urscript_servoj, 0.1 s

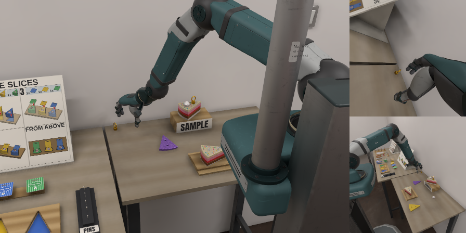R joints -35 67 84 -20 -10, 613 400 75, 23 3 -97, 71 68 19, 70, tips 15 4 124, 21 89 125, 4 89 125. Torso joints 770. Base. Camera -562 445 785, 84 -16 -51, -17 -98 2
servoj([-0.6131, 1.1725, 1.4652, -0.3451, -0.1802])
rq_move(69)
set_thumb([0.015, 0.004, 0.124])
set_index([0.021, 0.089, 0.125])
set_middle([0.004, 0.089, 0.125])
set_torso([0.770])
set_base([0.000, 0.000, 0.0000])

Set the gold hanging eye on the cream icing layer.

servoj([-0.6258, 1.2592, 1.2600, -0.1679, -0.1961])
rq_move(67)
set_index([0.021, 0.090, 0.125])
set_base([0.000, 0.000, 0.0004])
